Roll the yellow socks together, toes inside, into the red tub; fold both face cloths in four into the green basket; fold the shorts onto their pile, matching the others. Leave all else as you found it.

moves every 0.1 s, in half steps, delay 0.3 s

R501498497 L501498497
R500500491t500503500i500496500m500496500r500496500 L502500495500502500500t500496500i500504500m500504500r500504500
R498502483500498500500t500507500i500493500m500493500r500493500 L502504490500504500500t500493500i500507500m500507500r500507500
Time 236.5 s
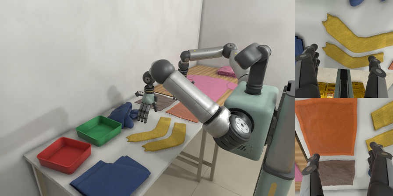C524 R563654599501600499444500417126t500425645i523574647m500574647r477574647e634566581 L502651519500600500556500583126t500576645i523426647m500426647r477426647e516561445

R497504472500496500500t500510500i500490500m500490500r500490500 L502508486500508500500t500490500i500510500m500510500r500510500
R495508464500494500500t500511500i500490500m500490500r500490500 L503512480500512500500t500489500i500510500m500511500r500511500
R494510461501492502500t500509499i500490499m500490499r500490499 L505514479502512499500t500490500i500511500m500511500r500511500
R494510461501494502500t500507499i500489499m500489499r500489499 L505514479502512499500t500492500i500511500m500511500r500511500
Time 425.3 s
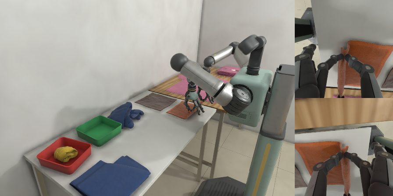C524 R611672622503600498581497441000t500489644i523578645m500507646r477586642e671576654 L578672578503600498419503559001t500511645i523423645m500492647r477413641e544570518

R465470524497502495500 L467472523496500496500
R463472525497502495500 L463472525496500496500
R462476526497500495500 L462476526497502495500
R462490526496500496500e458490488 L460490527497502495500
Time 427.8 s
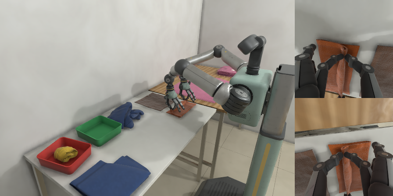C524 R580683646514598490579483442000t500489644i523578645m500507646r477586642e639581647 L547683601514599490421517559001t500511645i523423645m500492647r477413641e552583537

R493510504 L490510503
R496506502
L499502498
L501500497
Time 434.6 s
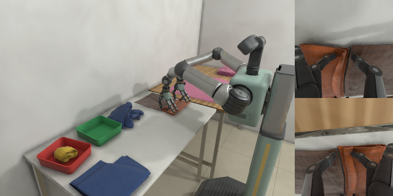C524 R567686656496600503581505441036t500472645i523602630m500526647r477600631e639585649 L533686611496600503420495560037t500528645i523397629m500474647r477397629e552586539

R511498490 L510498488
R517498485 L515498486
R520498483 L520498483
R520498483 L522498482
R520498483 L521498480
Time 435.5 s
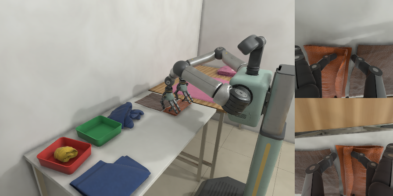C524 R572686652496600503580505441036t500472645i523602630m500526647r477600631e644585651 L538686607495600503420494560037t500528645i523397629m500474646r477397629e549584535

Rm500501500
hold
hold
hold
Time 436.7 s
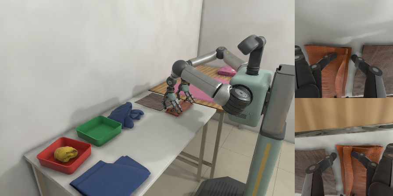C524 R575685650496600503581505441037t500472645i523602630m500526647r477600631e646584652 L540685605496600503420495560037t500528645i523397629m500474646r477397629e548582533

R491498505 L491498505
R493496504 L495498503
R496496502 L496498502
hold
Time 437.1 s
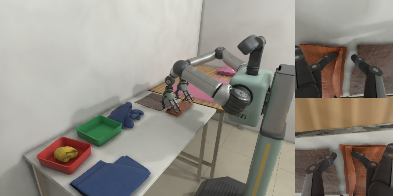C524 R572685652496600503581505441037t500472645i523602630m500526647r477600631e643585651 L537685607496600503420495560037t500528645i523397629m500474646r477397629e550583535

hold
hold
hold
hold
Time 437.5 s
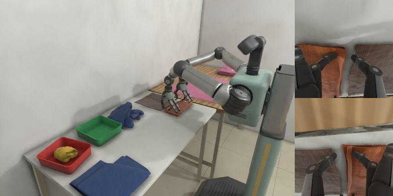C524 R571685653496600503581505441037t500472645i523602630m500526647r477600631e643585651 L536685608496600503420495560037t500528645i523397629m500474646r477397629e550584535

hold
R496474500498500496500t500503500m500497500r500503498 L501476493
R489450501496500493500t500505500m500495500 L504452491
R487440500494500492500 L505440488
R491446500493500490500t500505500m500495500 L505446488
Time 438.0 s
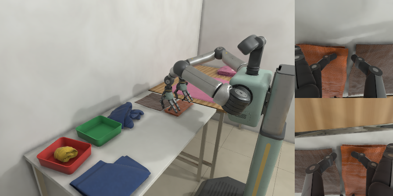C524 R571685653496600503581505441037t500472645i523602630m500526647r477600631e643585651 L536685608496600503420495560037t500528645i523397629m500474646r477397629e550584535

R496466500t500503499m500495499 L504466494
Rt500510497i500498502m500485495r500496504
Rt500501500i500500499m500499500r500501500
Rt500506499i500499501m500492498r500498502
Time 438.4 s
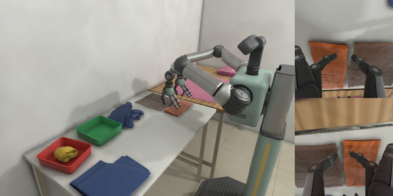C524 R568674654502600498581497441028t500477645i523602630m500522646r477602629e638580646 L537674607495600503420494560037t500528645i523397629m500474646r477397629e550577532

R501498497t500497502i500502498m500506503r500501499
Rt500498501r500501499 Lt500506502i500504503m500493502r500504503
Lt500522505i500513510m500479504r500513510
Lt500538503i500519513m500462502r500522514
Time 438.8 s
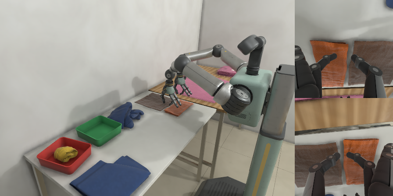C524 R568673654503600498581497441016t500481644i523600631m500515645r477602630e638579646 L537673607496600503420495560037t500528645i523397629m500474646r477397629e551576532

Rr500502498 Lt500539499i500523513m500461498r500524514
Lt500532496i500519510m500474497
Lt500518495m500484496
Lt500509497i500505502m500493498r500504502
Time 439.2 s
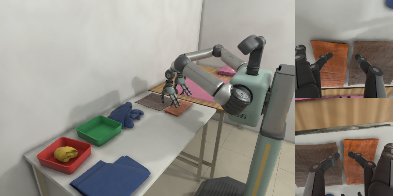C524 R568673654503600498581497441021t500480645i523601631m500518647r477601631e638579646 L537673607496600503420495560071t500544649i523407637m500456651r477408637e551576532

Rr500503497
Lt500501499i500502500m500501500r500503501
L502498495500504500500t500496499i500505500m500506500r500506500
L503498492500512500500t500492499i500508500m500509500r500509500
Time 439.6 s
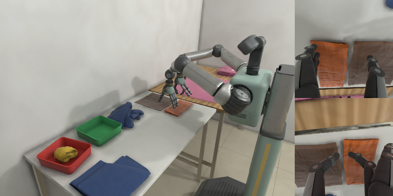C524 R568673654503600498581497441021t500480645i523601631m500519647r477600631e638579646 L537673607496600503420495560126t500573646i523426647m500428647r477425646e551576532

L504496489502520499500t500490500i500510500m500510500r500510500
L503496487502524499500t500490500i500511500m500510500r500510500
L503496487500526500500t500491500i500511500m500511500r500511500
L503496487501526502500t500493500i500511500m500511500r500511500
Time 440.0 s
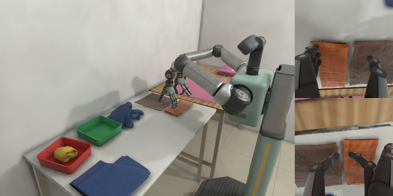C524 R568673654503600498581497441021t500480645i523601631m500519647r477601631e638579646 L538673606496600503424495565117t500569645i523433647m500434647r477433647e550575531

L505498488503524501500t500494500i500511500m500511500r500511500
L504498487500524500500t500494500i500511500m500511500r500511500
L503496487500526500500t500493500i500511500m500511500r500511500
L503496487500526500500t500492499i500511500m500511500r500511500
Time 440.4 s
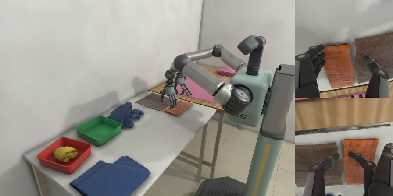C524 R568673654503600498581497441021t500480645i523601631m500519647r477601631e638579646 L538672604496600505436494577097t500560646i523444647m500445647r477444647e549573529

L503498487500524500500t500491499i500512500m500512500r500511500
L505498488502524499500t500490500i500512500m500512500r500512500
L505496488502526499500t500490500i500512500m500512500r500512500
L503496487500526500500t500490500i500512500m500512500r500512500
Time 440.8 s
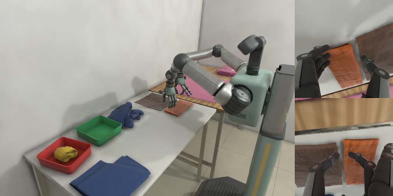C524 R568673654503600498581497441021t500480645i523601631m500519647r477601631e638579646 L539672602497600506452494588078t500554646i523457647m500458647r477457647e549571526

L504496487500526500500t500490500i500511500m500507500r500512500
L504498487501526502500t500490500i500506500m500506500r500506500
L504498489501526502500t500489500i500504500m500504500r500505500
L504498489500524500500t500488500i500502500
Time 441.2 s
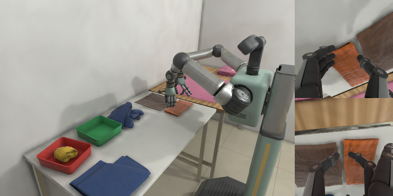C524 R568673654503600498581497441021t500480645i523601631m500519647r477601631e638579646 L540672600499600506470493595054t500543645i523471647m500471647r477470647e548569524

L506500490502524499500t500488500
L507502492502526499500t500494499i500504499m500504499r500504499
L506502495502526499500t500499500i500501500m500501500r500500499
L508502494502524499500t500498500
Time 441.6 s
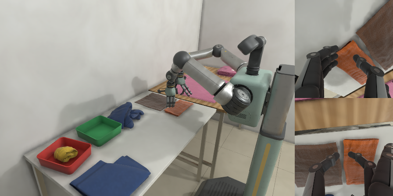C524 R568673654503600498581497441021t500480645i523601631m500519647r477601631e638579646 L541672598499600507492493599035t500530645i523478647m500478647r477478647e548567522

L508504494502526499500t500497500i500499500m500499500r500499500
L508504494502526499500
L509504495502526499500
L508502494502524499500e491508496
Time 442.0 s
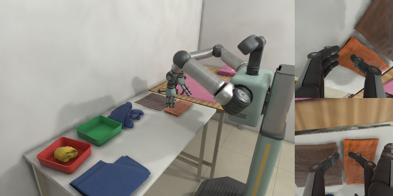C524 R568673654503600498581497441021t500480645i523601631m500519647r477601631e638579646 L542673597502600508511492599029t500526645i523479647m500479647r477479646e548566521

L508502494502524499500e489510496
L506504495502526499500
L506504495503526501500
L508502494504526500500
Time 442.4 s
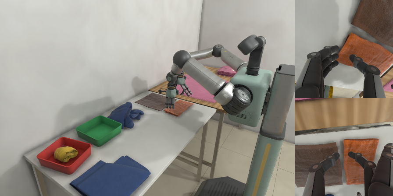C524 R568673654503600498581497441021t500480645i523601631m500519647r477601631e638579646 L544674596504600509528490595027t500524645i523479647m500479647r477479646e547567520

L509502495504524498500
L506502495502520499500e496508502
L504502496500516500500e492514502
L503500496500510500500
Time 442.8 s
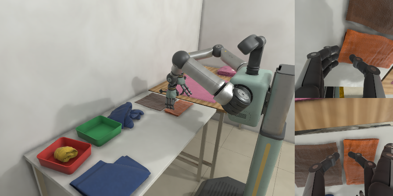C524 R568673654503600498581497441021t500480645i523601631m500519647r477601631e638579646 L545675596506599510548488587027t500523645i523479647m500479647r477479646e546566519

L503498496500506500500
hold
hold
hold
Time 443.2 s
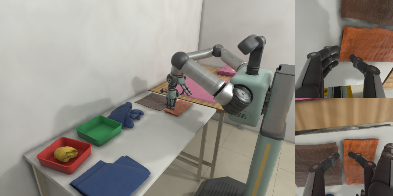C524 R568673654503600498581497441021t500480645i523601631m500519647r477601631e638579646 L546675595507599510557488581027t500523645i523479647m500479647r477479646e545568518

L501510502500502500500
L502520504502504499500
L504530504502506499500
L504536504500506500500
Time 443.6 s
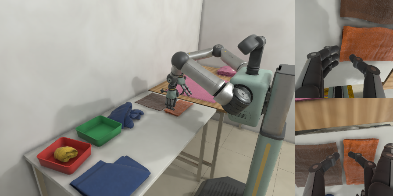C524 R568673654503600498581497441021t500480645i523601631m500519647r477601631e638579646 L546676595507599510558488580027t500523645i523479647m500479647r477479646e545568519

L504536504
L504532503500502500500
L503524501
L502518499
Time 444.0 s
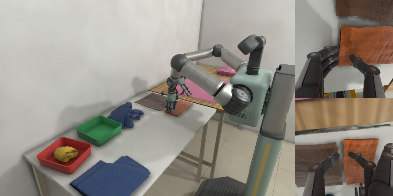C524 R568673654503600498581497441021t500480645i523601631m500519647r477601631e638579646 L547683597508599509561488578027t500523645i523479647m500479647r477479646e545572521

L499508498
hold
L501500497
hold
